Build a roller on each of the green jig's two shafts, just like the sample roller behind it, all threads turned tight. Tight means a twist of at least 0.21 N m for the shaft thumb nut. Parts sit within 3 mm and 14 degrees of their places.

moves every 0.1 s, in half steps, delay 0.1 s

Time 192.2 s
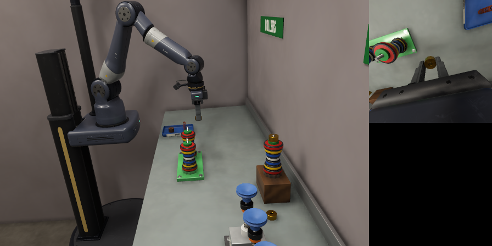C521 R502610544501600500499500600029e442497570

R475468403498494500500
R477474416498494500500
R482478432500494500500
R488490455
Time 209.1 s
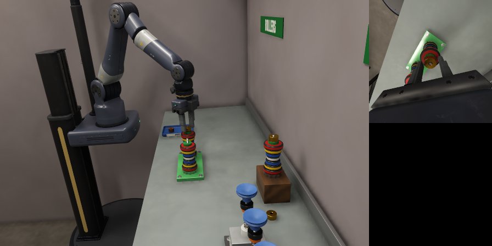C521 R491610519500600500557500582041e437498557

R500498500498390500500
R498498502500390500500
R498500502500392502500
R500500500498390502500
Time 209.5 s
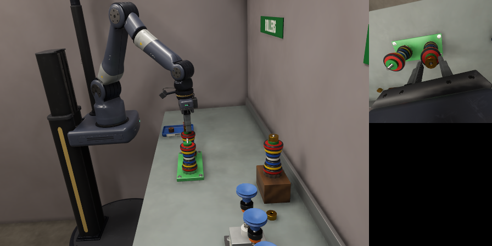C521 R491610519500600500478500597041e437498557

R500500500500390500500
R498498500500390500500
R498498500500390500500
R500500500500388500500
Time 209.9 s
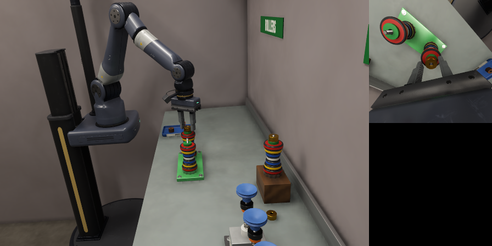C521 R491610519500600500413500550041e437498557

R500500500500392500500
R498498500500400500500
R498498502498412500500
R498500500498426500500
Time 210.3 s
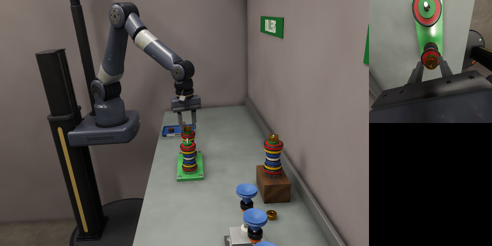C521 R491610519500600500404500472041e437498557

R500500500500446500500
R500498500500472500500
hold
hold
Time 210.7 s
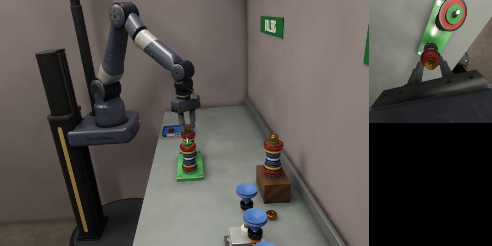C521 R491610519500600500423500436041e437498558

R498500500500500500476
hold
hold
hold
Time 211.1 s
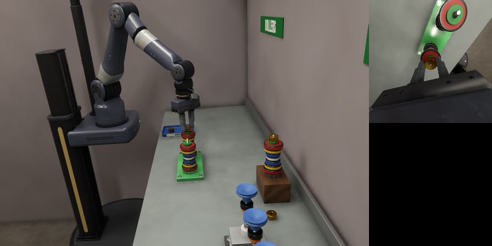C521 R491610519500600500424500435030e437498558

R498500502500508500500
R498500502500534500500
R498500500500564500500
R500500500502590498500
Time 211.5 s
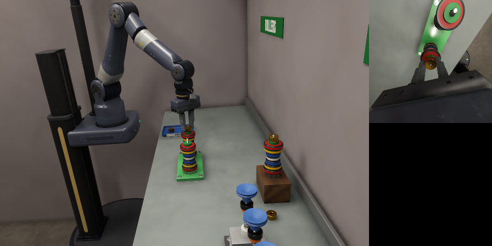C521 R491610519500600500417500444029e437498558

R500500500500602498500
R500500500500608500500
R502500500500610498500
R502500500500608498500
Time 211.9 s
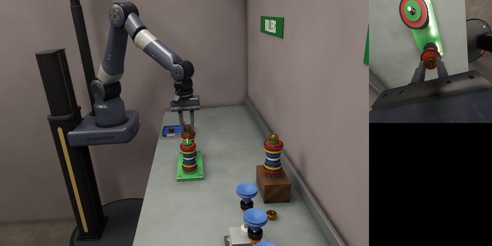C521 R491610519500600500401500515029e437498557

R502500500500610498500
R502500500500610498500
R504500500500612498500
R504500500500610498500
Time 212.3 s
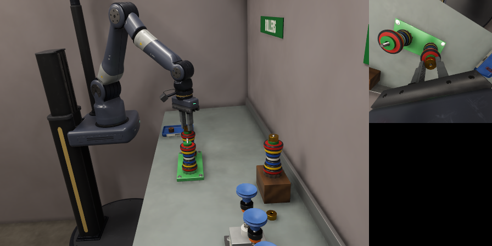C521 R490610519499600500436500576029e437498557

R504500498500610498500
R504500498500608498500
R504500498500608498500
R504500496498610498500
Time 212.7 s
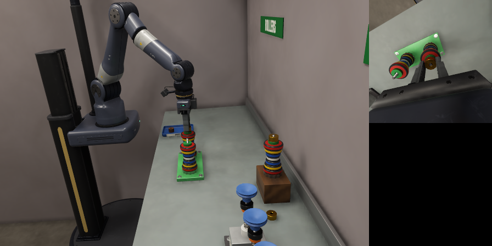C521 R490610519499600501523500597029e437498557

R504500496498612498500
R504500496498612498500
R504500496498608498500
R502500496498610498500
